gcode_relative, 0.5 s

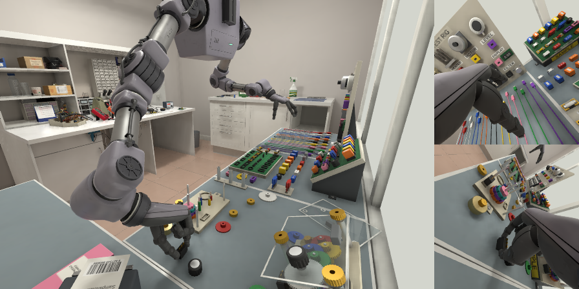R 311 -574 24, 41 3 -91, 11 99 8, 11, tips 13 28 124, 22 64 125, 5 44 67, -11 40 60, -27 38 55. L 290 320 189, 24 0 -97, -97 0 -24, 96, tips 15 12 123, 26 -105 124, 5 -106 125, -16 -106 122, -40 -102 103. Base. Camera 576 -824 391, -52 80 -31, 84 54 -1

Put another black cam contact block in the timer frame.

T1 G91 G1 X6.5 Y11.9 Z30.6 A0.0 B0.0 C0.0 S0.0
T1 M100 (thumb) 1.5 0.5 0.5
T1 M100 (middle) 0.0 0.0 -3.2
T1 M100 (ring) 0.0 0.8 -1.4
T1 M100 (little) 0.0 1.0 -2.2
